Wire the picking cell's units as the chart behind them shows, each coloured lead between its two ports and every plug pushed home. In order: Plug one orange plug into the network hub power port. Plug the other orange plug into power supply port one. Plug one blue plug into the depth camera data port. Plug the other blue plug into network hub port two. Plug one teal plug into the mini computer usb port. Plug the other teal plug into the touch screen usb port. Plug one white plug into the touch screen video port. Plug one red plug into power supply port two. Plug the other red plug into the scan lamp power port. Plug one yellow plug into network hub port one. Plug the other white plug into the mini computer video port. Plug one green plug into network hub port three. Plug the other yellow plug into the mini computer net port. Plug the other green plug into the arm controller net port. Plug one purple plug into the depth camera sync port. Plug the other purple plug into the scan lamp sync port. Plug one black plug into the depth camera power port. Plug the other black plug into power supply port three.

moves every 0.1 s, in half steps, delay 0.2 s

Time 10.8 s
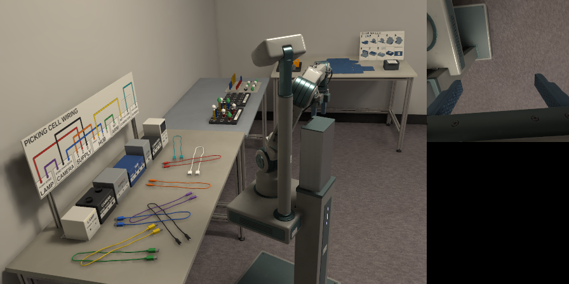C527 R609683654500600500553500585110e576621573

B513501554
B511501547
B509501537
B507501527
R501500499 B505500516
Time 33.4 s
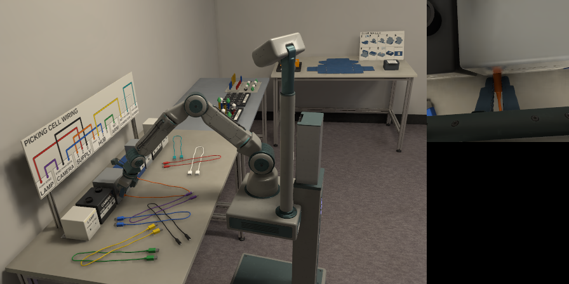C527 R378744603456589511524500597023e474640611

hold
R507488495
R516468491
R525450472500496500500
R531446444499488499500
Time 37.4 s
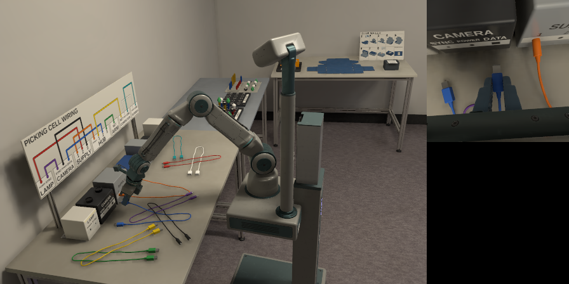C527 R383744584456589511525500597014e476638600

R490500505500500500500
hold
hold
R496500502
R490500502
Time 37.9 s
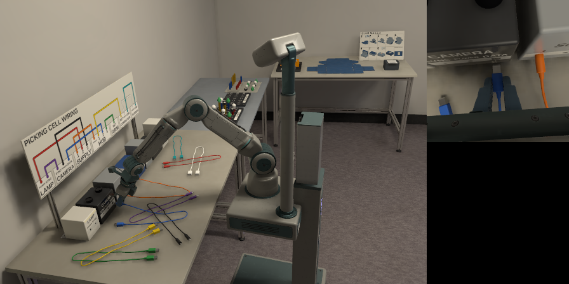C527 R380744585456589511525500597014e473640601

R489500503
R492500503
R493500502
R490500502
R483500504
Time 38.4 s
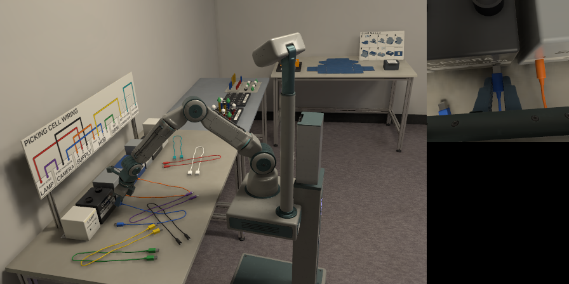C527 R377744586456589511525500597014e472642601

R479498505
R475500507
R476500506
hold
R486500504
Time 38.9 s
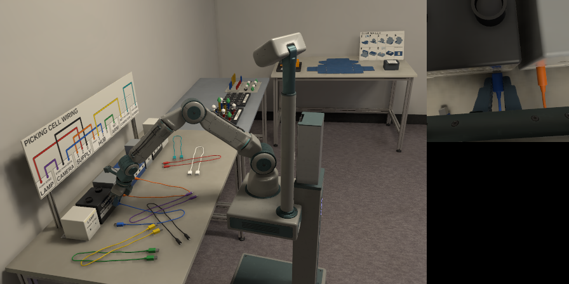C527 R374744586457590511525500597014e470644602

R486500504500500503500
hold
hold
R494500500
R501500499
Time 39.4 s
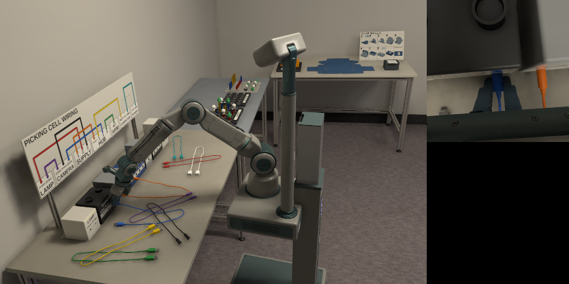C527 R374744586458590511525500597014e469645603

R504500498
hold
hold
R503500500500500500514
hold
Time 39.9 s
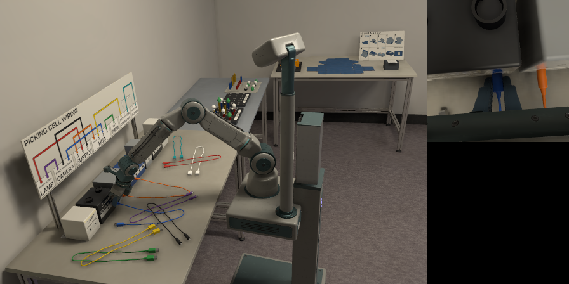C527 R374745586456589511525500597014e470643602

hold
hold
R501496501
R511480497
R522462487
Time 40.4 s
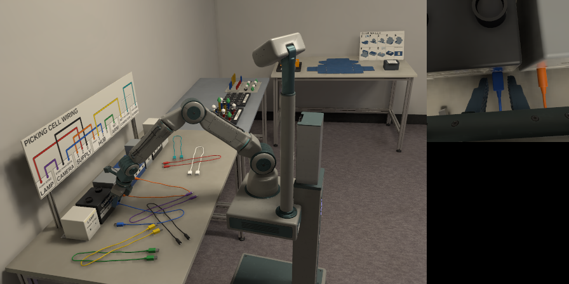C527 R374745586456589511525500597028e470643602

R533448465500494500500
R542448444500488500500
R543466418500480500500
R540490401500474500500
R531518407500476500500e501500477
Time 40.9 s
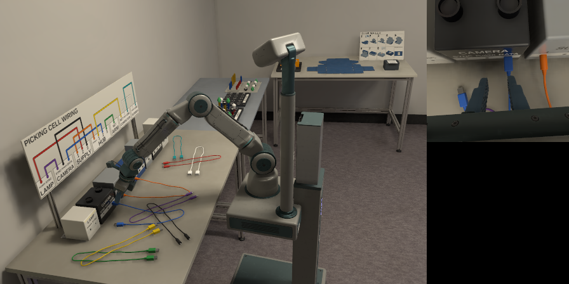C527 R382734577455589508519500598028e478636600

R527538425500480500500
R517544454500486500500
R509540478
R502524494
hold
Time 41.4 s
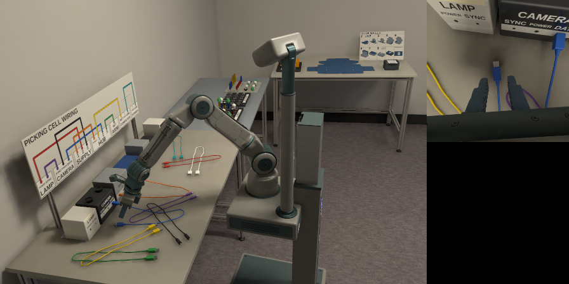C527 R389741558454589500501500600028e478637593

hold
hold
hold
R486522501
R472542502
R475550501
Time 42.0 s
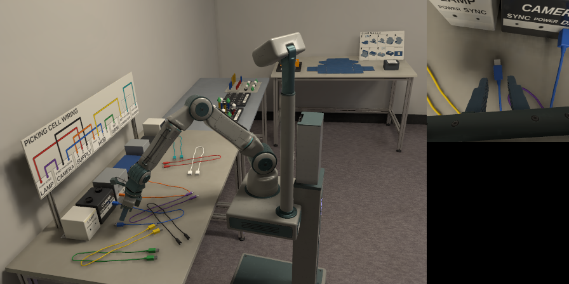C527 R389744558454589500501500600028e476638592

R486542501
R497524500500500500500
hold
R499500501
hold
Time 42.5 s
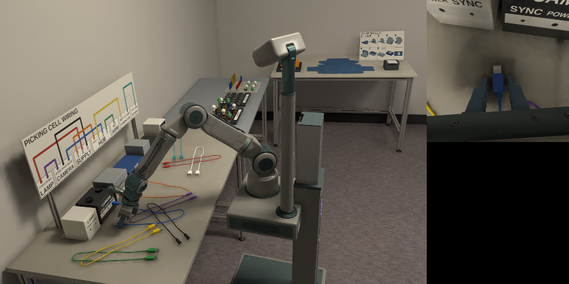C527 R385753558455589500501500600028e471644590

R499500501500500500471
hold
R500500500
hold
R500496500
R500474500
R501448501500502500500
R506418511
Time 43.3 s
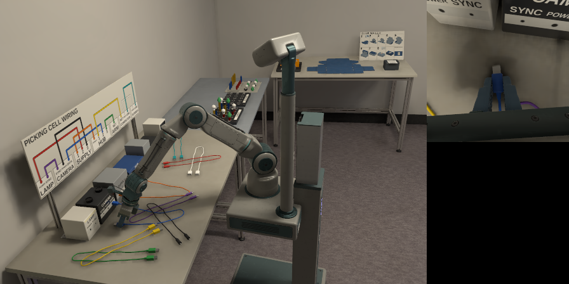C527 R385752558455589500501500600014e472643591

R513402525500504500500
R528416559500506500500
R541444590500506500500
R548474609499506499500e553458558
R549492616500508497500e550466555
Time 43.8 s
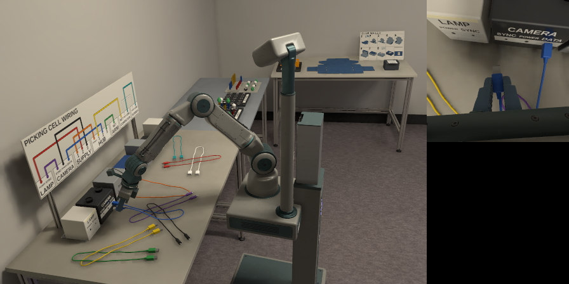C527 R388733564454589502504500600014e481634597

R551502617501508499500e547470547
R552502616501508499500
R554502617500508500500
R552504619500508500500
R552502619500508500500
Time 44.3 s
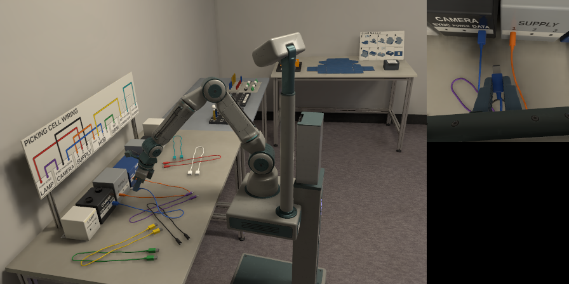C527 R402730597455589505511500599014e497623613

R552502616501508499500
R552502616501508499500
R551504617500508500500
R538510620499508499500
R517520617501508499500
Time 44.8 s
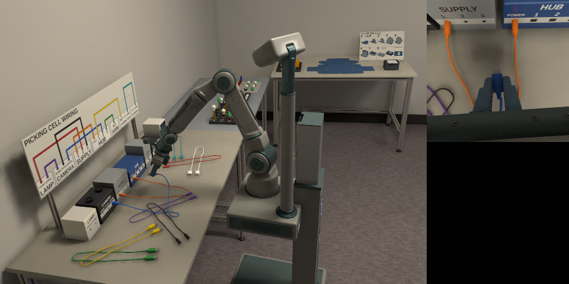C527 R416730628455589509518500598014e509619623

R471538592501506499500
R430552564500506500500
R412554539
R416546525
R439526515e450540520
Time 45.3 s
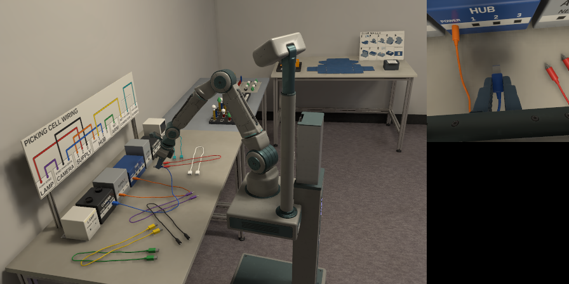C527 R412738651456589510524500597014e502625635

R459510509e472526513
R480500504e488510505
Re496502499
R499500499
hold
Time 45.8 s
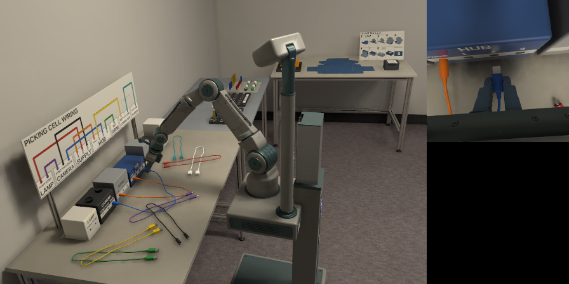C527 R398744656456589511525500597014e490634640

hold
hold
hold
R490500502497500500500
R482500502493500502500
R482498502
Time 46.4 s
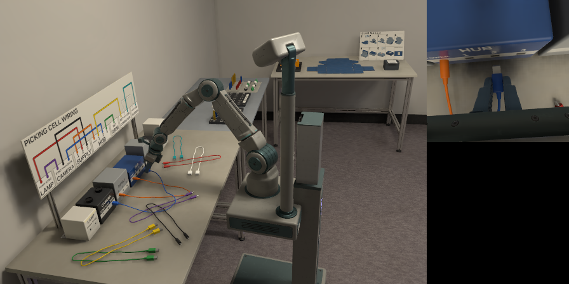C527 R398744656456589511525500597014e490634640

R489498503
R490498502
R490500502
R486500504
R479500505
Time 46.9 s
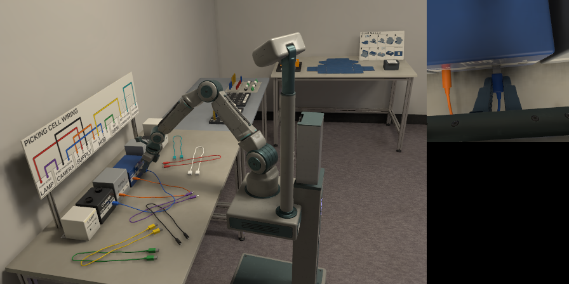C527 R394744657456589508525504597014e489637643

R475500507
R476500506
hold
R486500504
hold
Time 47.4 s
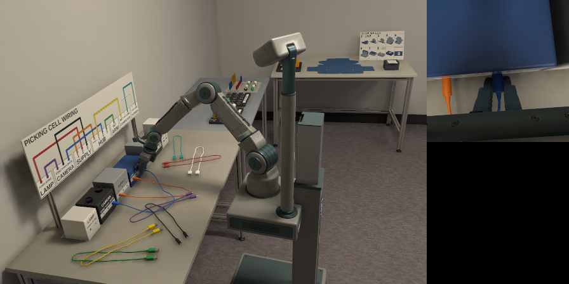C527 R391744657457590508525503597014e487639644

hold
R493500502
R500500500
R503500500
hold
hold
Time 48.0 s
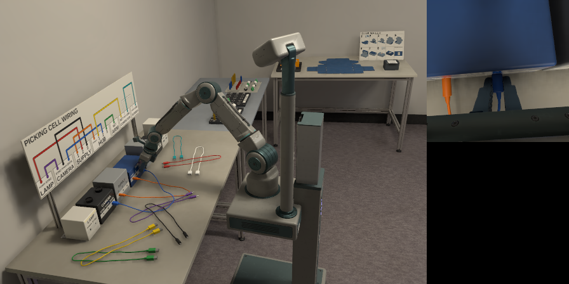C527 R391744657455589508525503597014e487638644

R501500499500500500515
hold
hold
hold
R501494501
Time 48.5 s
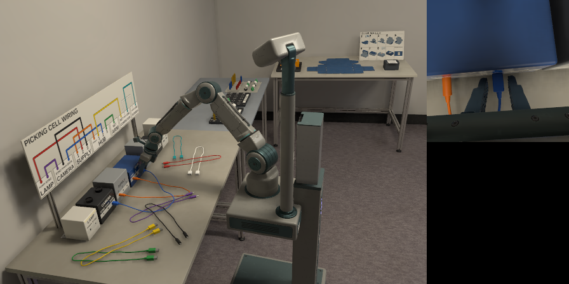C527 R391744657455589508525503597029e487638643

R514474502
R532452507500496500500
R553444528500476500500e569474537
R564452551500452497500e585488567
R565470568500434497500e583514593
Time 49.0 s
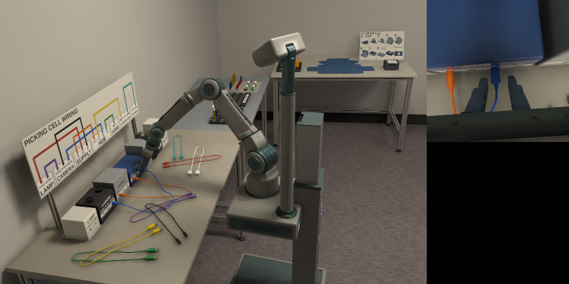C527 R397736659455589506518503598029e496634646

R559484572500426500500
R555492570500424500500
R554492569500424500500
R552494565500424500500
R552494565500424500500
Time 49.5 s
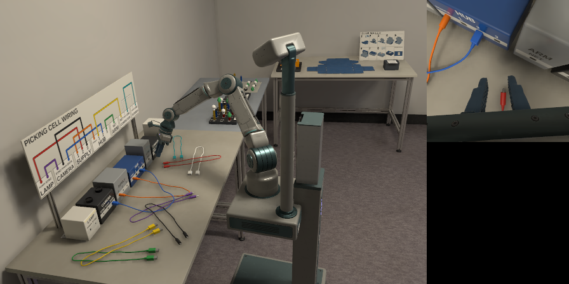C527 R413730677460589478455502589029e515643671

R553494566499424499500
R553494566500424500500
R556500569500424500500
R558508573500424500500
R554532569500426500500
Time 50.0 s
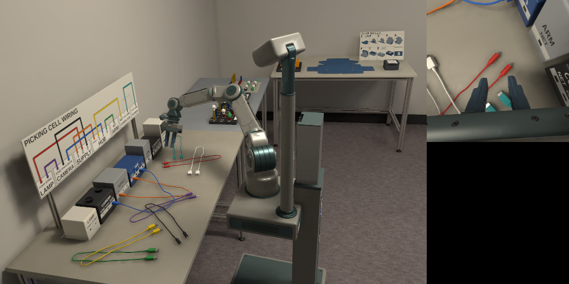C527 R426728693480589459411501546029e518658684

R546558560500432500500
R531566538501452499500
R514558518501474499500
R504534504501488499500
R500514500
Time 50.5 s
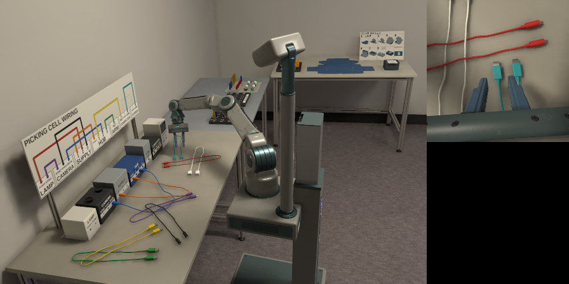C527 R437741708504589454400500491029e510676690

hold
hold
R499518483e512504505
R499538467
R500546470
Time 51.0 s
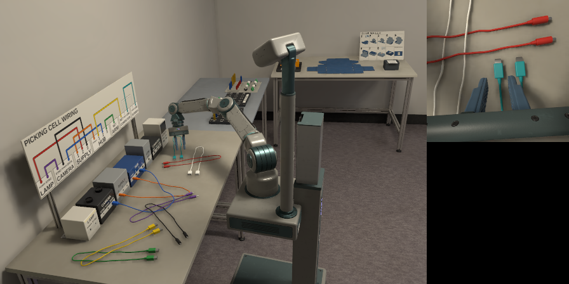C527 R437744707505589455401500489029e510678690

R500540484
R500524494
hold
hold
R500502500501500501470
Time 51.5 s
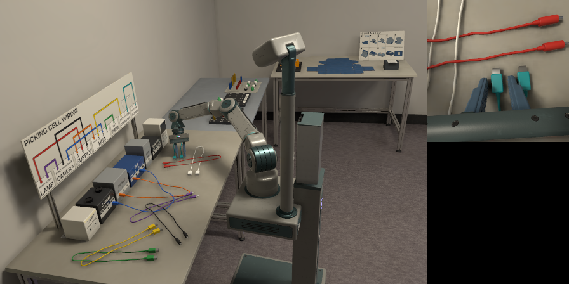C527 R437752703505589455401500489029e511679691

hold
hold
hold
R500488500499502499500
R500468503499506499500
R496454504500522500500
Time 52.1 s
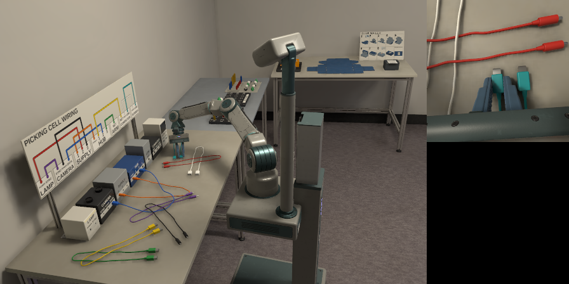C527 R437752703504589455401499489015e512679692

R495454506501544501500
R494462510501560501500
R492468515500568500500
R490474520500570500500e547466496
R490480523499570501500e544466493
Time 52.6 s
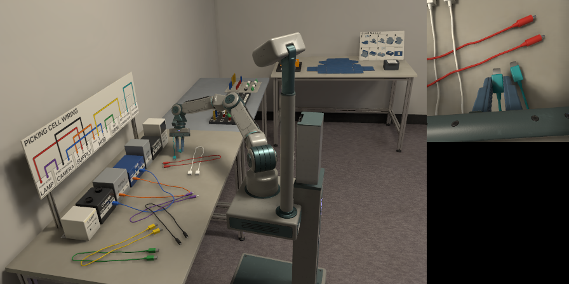C527 R436741705489589457403500524015e520669690

R490484529500570503500e536462489
R489488530501570501500
R488494532500568500500
R488498532500568500500
R483500531501570501500
